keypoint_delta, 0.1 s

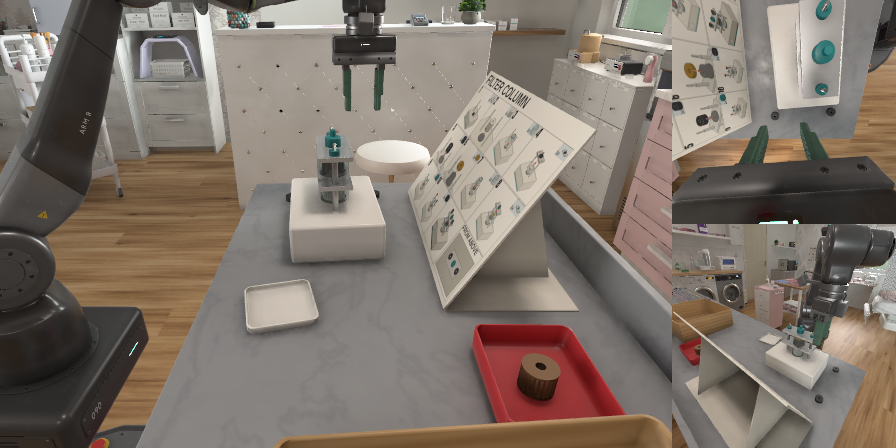R 47 193 853, 0 100 -1, -100 0 -7, 44. Base. Camera 413, -1 47 88, 100 2 0

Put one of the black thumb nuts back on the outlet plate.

R522539537495500502504501502 B500500500
